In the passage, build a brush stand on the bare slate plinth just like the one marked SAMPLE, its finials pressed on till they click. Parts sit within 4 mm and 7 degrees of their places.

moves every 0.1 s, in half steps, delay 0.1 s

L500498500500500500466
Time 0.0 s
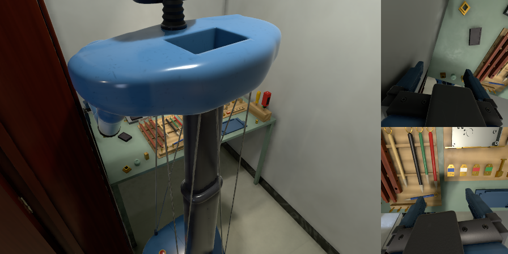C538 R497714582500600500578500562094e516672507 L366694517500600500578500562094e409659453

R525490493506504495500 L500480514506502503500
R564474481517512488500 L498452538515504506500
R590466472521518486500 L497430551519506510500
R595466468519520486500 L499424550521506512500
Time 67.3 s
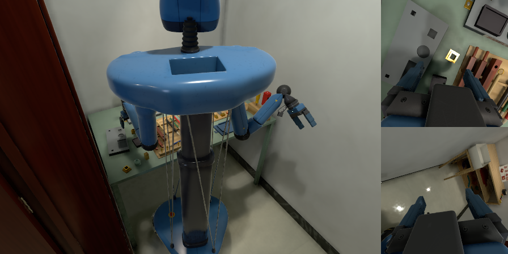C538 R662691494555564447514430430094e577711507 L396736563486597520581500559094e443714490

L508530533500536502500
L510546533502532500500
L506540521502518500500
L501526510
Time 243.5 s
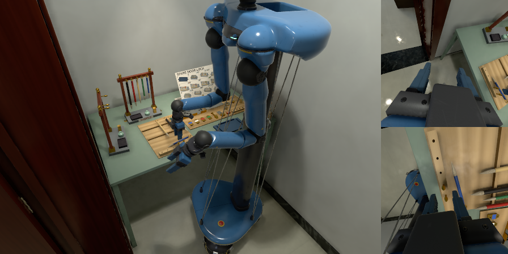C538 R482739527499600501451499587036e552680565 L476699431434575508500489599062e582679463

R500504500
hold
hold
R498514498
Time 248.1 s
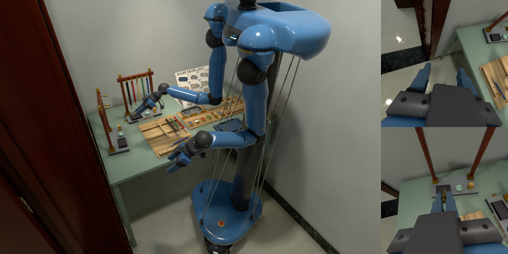C538 R411701549420552472462491592011e536682557 L476699431434575508500489599062e582679463

R436462525483498532500
R438464521481498530500
R439462517479498530500
R439458517479500530500
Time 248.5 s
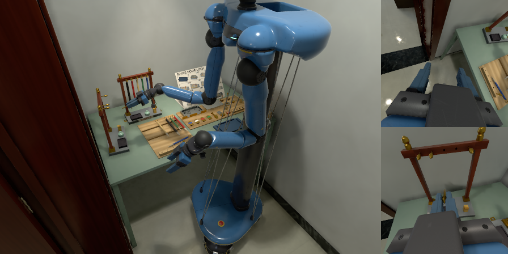C538 R397692555411528465462494592011e526681559 L476699431434575508500489599062e582679463

R435454517481502528500
R427454514483502526500
R420460507486502522500
R433476495491502511500
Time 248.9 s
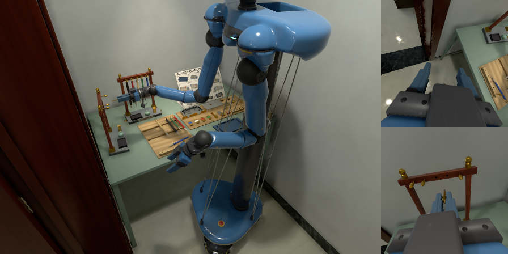C538 R384684558407506463463499593011e516680561 L476698431434575508500489599062e582679463

R456490487
R481498488
hold
hold
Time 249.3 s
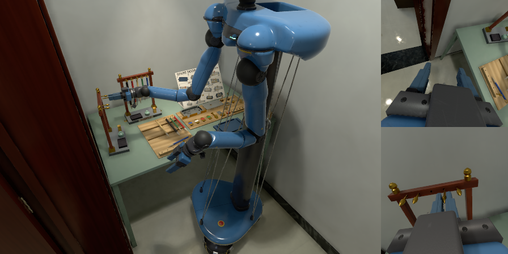C538 R373681556407500464464501593011e506677562 L476699431434575508500489599062e582679463

hold
hold
hold
R494500497502500500509
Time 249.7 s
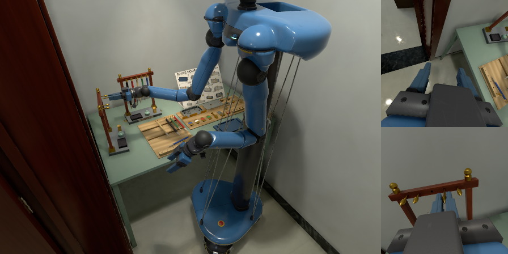C538 R373681556407500464464501593011e506677562 L476698431434575508500489599062e582679463

R489500495
R489500495
R491500495
R489500495
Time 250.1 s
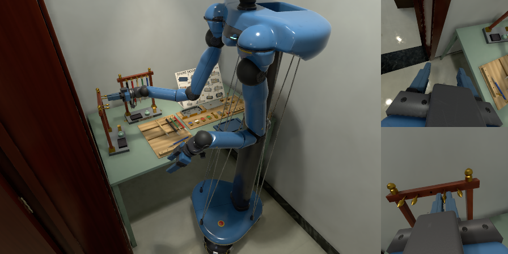C538 R371681556407500464464500593011e504676562 L476699431434575508500489599062e582679463

R485500494
R481498492500500498500
R479498492502500498500
R481498494502500496500
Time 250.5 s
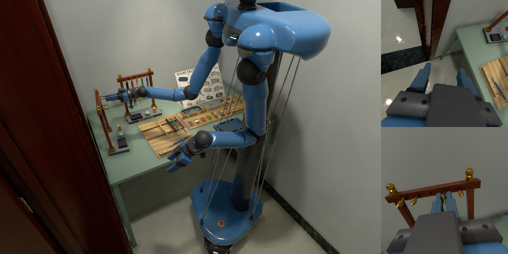C538 R368681554407501464464500593011e502675562 L476699431434575508500489599062e582679463

R485496496502500496500
R496498498
R506500501500500502500
R513500505498500504500
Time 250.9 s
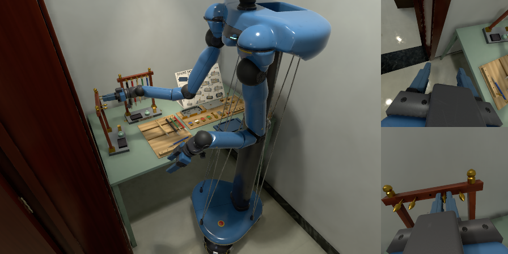C538 R365681553407503464464500593011e499674562 L476699431434575508500489599062e582679463

R515500504498500504500
R508500503498500504500
R502500502
hold
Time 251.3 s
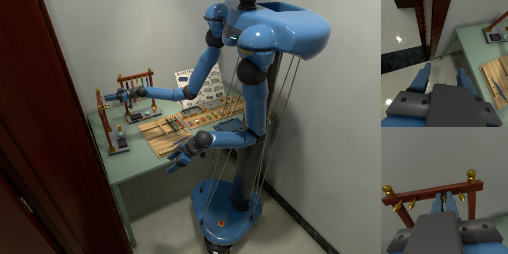C538 R367681554407500464464500593011e501675562 L476698431434575508500489599062e582679463

hold
R500500500500500500517
hold
hold
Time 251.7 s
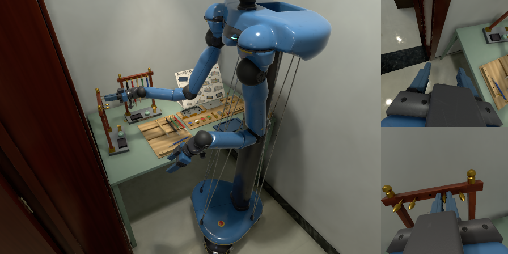C538 R367681554407500464464500593011e501675562 L476699431434575508500489599062e582679463

hold
hold
hold
R506498503
R517498506
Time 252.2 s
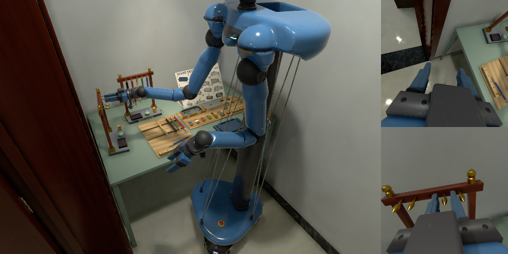C538 R367681554407500464464500593028e501675562 L476699431434575508500489599062e582679463

R529500511
R542500516
R560504518504500496500
R580514517509500489500
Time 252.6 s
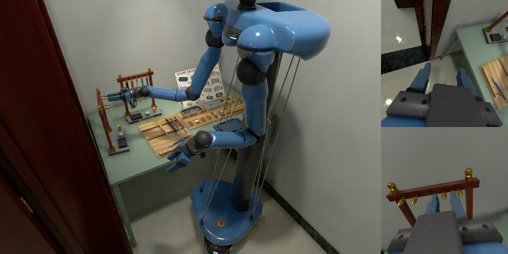C538 R375681557407501464464500593028e510678562 L476699431434575508500489599062e582679463

R587524509514500482500
R580534493518498478500
R572540480519498474500
R567542473521498470500
